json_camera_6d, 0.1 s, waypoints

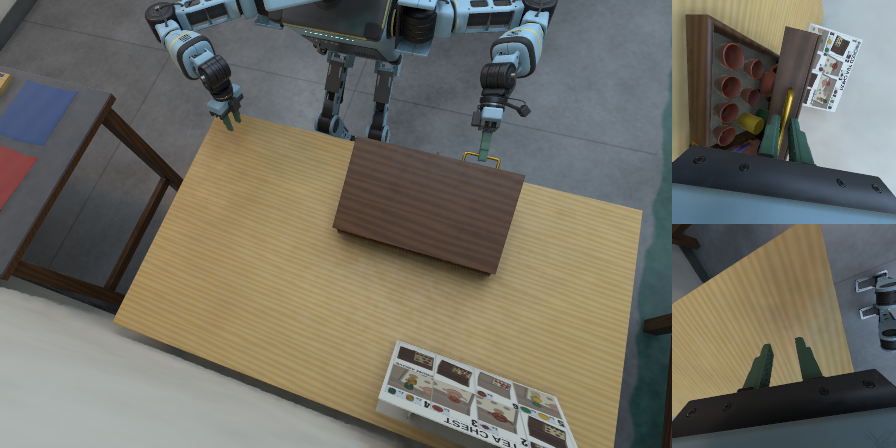R -337 -332 1385, 5 51 86, 50 -76 42, 32. L 392 -180 1126, -14 98 14, -25 10 -96, 13. Base. Camera 1222, -11 -35 -93
{"right": {"position": [-0.337, -0.332, 1.385], "rotation": [-0.864, -0.411, 0.293, 0.502, -0.759, 0.416], "gripper": 0.032}, "left": {"position": [0.392, -0.180, 1.126], "rotation": [0.956, 0.176, -0.235, -0.255, 0.104, -0.961], "gripper": 0.013}, "base": [0.000, 0.000, 0.000]}

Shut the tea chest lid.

{"right": {"position": [-0.337, -0.332, 1.385], "rotation": [-0.864, -0.411, 0.292, 0.502, -0.758, 0.416], "gripper": 0.032}, "left": {"position": [0.395, -0.181, 1.135], "rotation": [0.954, 0.181, -0.237, -0.258, 0.101, -0.961], "gripper": 0.013}, "base": [0.000, 0.000, 0.000]}
